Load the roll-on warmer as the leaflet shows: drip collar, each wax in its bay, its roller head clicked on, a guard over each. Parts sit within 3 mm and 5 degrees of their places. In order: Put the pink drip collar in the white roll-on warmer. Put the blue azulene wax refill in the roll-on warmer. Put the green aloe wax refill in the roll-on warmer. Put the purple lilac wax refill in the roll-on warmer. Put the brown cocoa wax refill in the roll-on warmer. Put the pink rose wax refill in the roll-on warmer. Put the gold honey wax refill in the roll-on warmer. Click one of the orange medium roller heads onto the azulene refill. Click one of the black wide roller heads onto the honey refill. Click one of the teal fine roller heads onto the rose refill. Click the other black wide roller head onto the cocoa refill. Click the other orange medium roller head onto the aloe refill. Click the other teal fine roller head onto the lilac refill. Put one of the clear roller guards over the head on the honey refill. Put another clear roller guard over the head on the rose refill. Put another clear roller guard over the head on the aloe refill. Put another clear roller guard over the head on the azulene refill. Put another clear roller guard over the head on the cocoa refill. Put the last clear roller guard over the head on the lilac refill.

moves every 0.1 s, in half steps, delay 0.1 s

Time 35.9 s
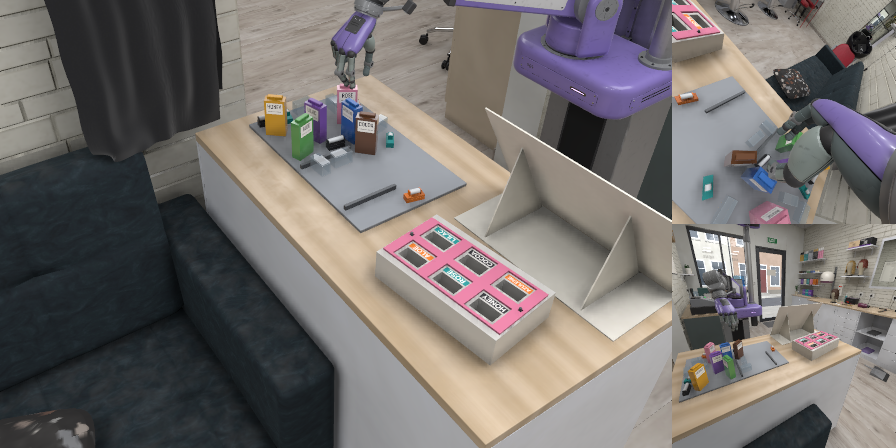C541 R516696608509599507429511430041t515519622i523576623m506576623r491531579l482532571e553647632

R490566559506522498500
R493554541504516498500r500500499
R497540520
R500522506
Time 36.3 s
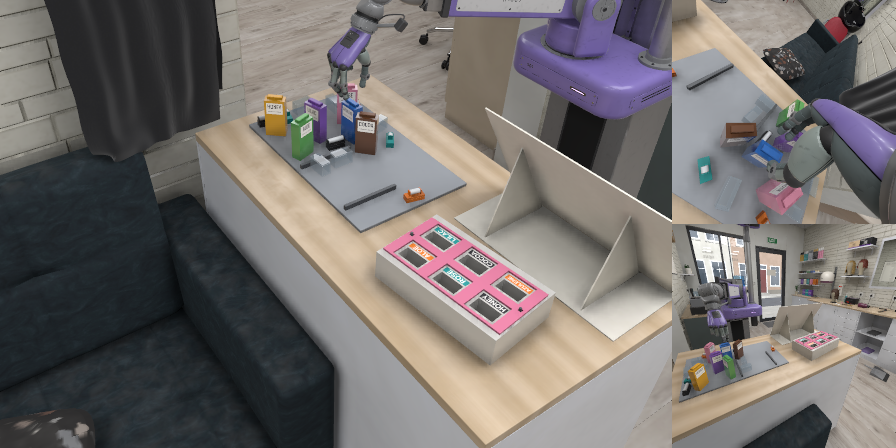C541 R514707617512599508422514439042t515519622i523576623m506576623r491532579l482532571e553655636

hold
hold
hold
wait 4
R500508500500502502500
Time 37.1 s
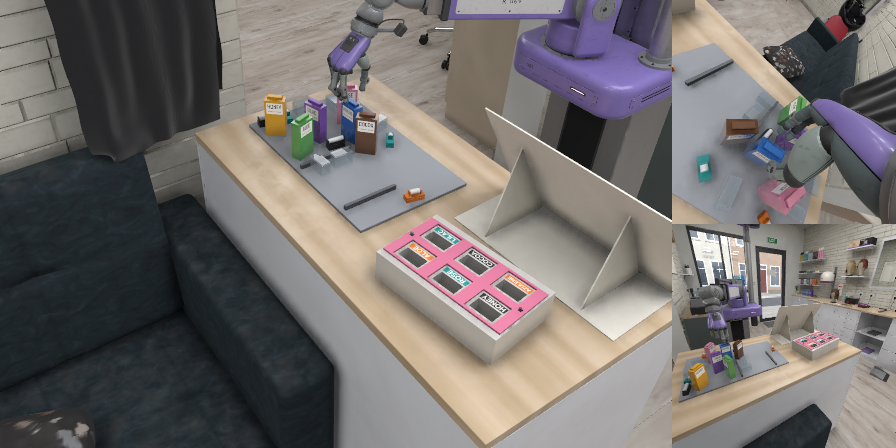C541 R514709617511599509422514439042t515519622i523576623m506576623r491532578l482532571e553657637

R500520500
R502534500
R500538502
R500536502
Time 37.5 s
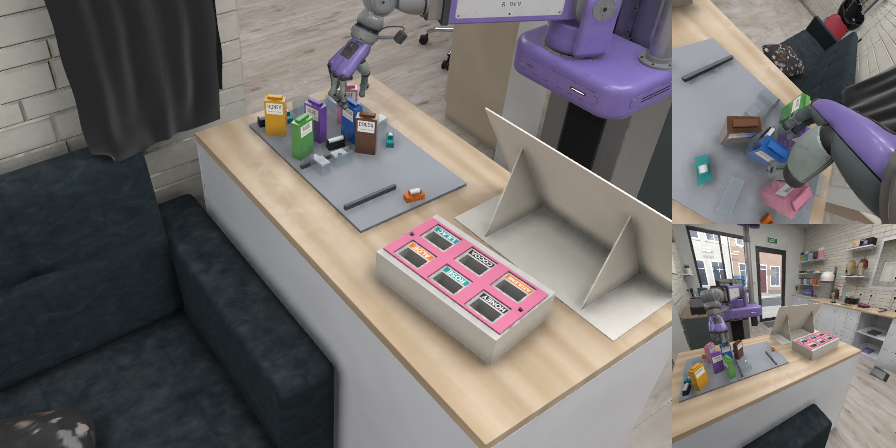C541 R514714617511599509421514440042t515519622i523576623m506576623r491532578l482532571e553660636

R500526502
R502514500
hold
hold
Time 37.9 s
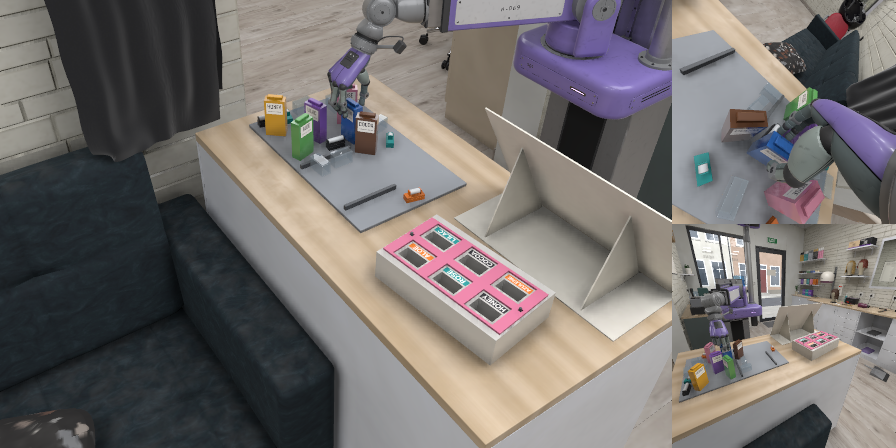C541 R514719617511599509422514440042t515519622i523576623m506576623r491532578l482532571e553665637

Rt500502500i500498500m500497500
Rt500505500i500494500m500494500
Ri500494500m500494500
Rt500505500i500494500m500494500
Rt500504500i500494500m500494500
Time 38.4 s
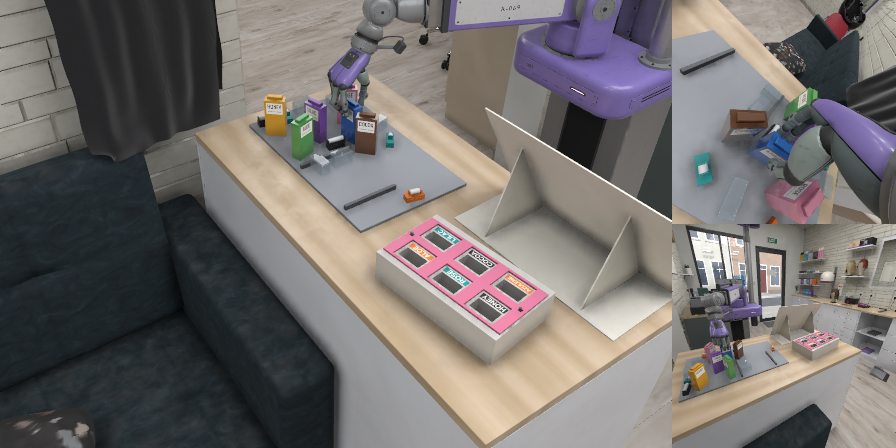C541 R514719617511599509422514440032t515523622i523570623m506570623r491532578l482532571e553665636

Rt500504500i500494500m500494500
Rt500504500i500493500m500494500
Rt499500500i500494499m500499500
Rt500504499i500498500m500498499l501500500
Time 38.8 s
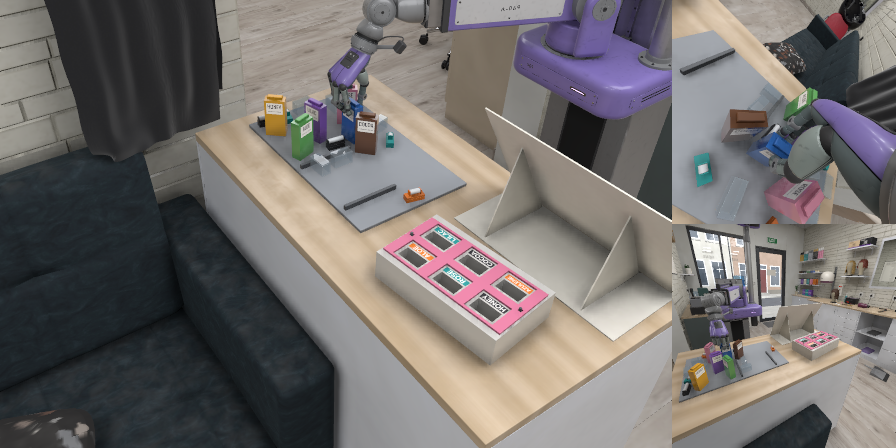C541 R514719617511599509422514440023t515526622i524564623m506564624r491532578l482532571e553665636

Rt501511497i499497500m500495498r500499497l501500498
Rt502517495i499494499m500492497r500499496l502499496
Rt502516495i499492498r500499496
Rt502516495i499491498m499490496r500499496l502499496
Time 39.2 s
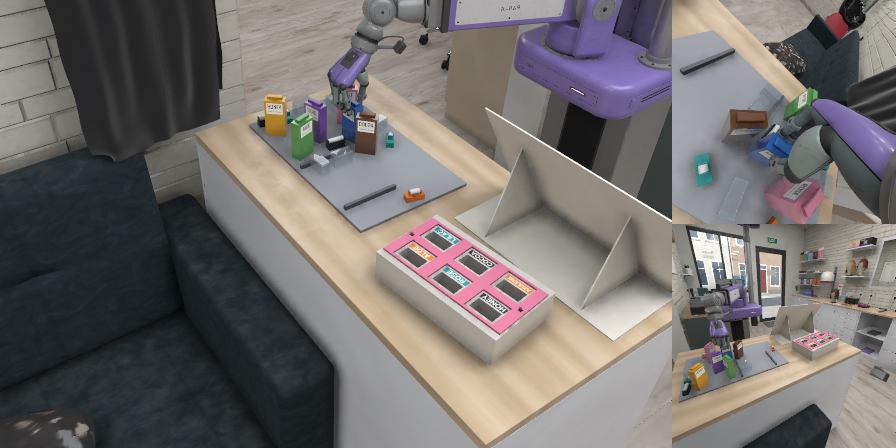C541 R514719617511599509422514440021t515528622i524563623m507564623r491531576l482531568e553665636

Rr500499496l502499496
Rr500499496l501499496
Rr500499496l501499496
Rm500491497r500499496
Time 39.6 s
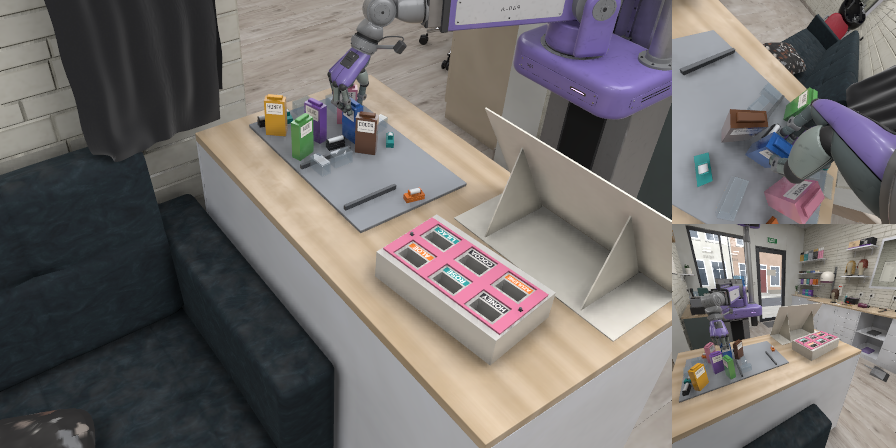C541 R514719617511599509422514440020t515528622i524563623m506563623r491530572l483530562e553665636

Rr500499496l501500498
R500488502r500499496l500501498
R500472502
R500446500m499491496r500500496l500501499
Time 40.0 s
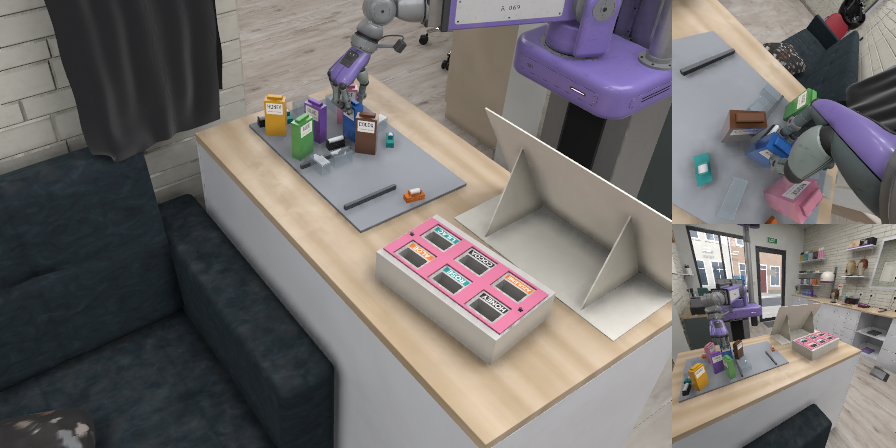C541 R514716617510599509421514440020t515527622i524563623m507563623r492528568l483530558e553663637

R502420500
R500398500
R500388502r500500497l501500499
R502388498
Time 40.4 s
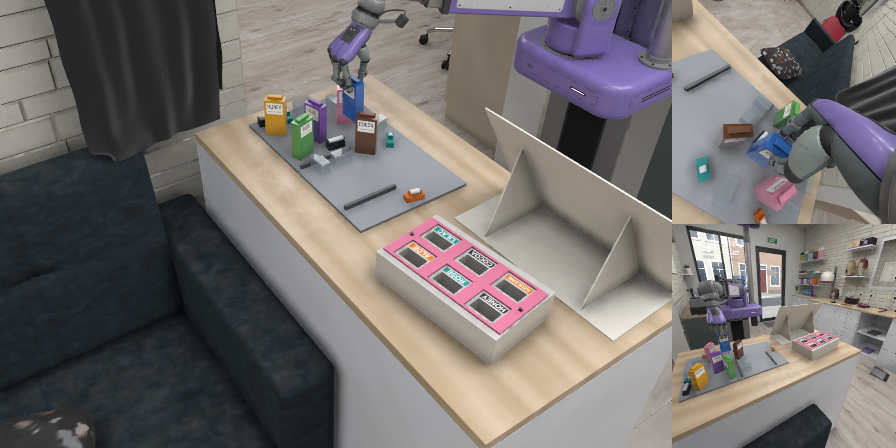C541 R514698617510599509421514440020t515527622i524563623m506563623r492528566l483531557e553648636

R507388489
R516402469
R530422442
R540454417500498500500
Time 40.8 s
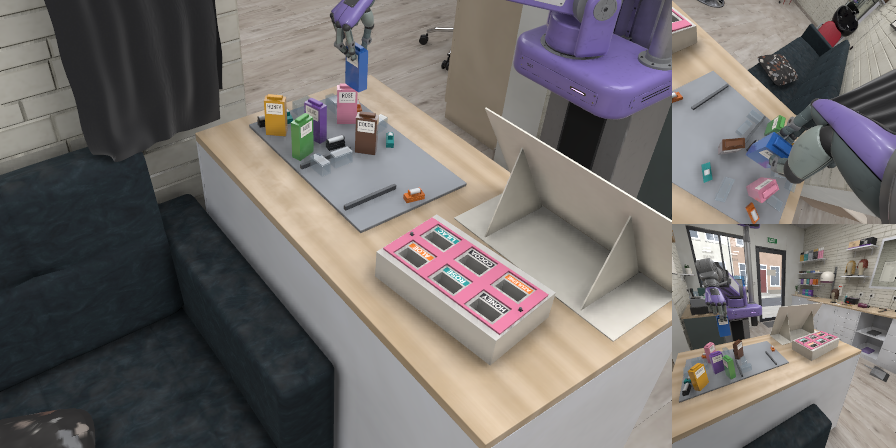C541 R516679613510599509421513440020t516527622i524563623m506563623r492528565l483530556e554635634

R547484404
R549506400500498502500
R549512400
R549514400
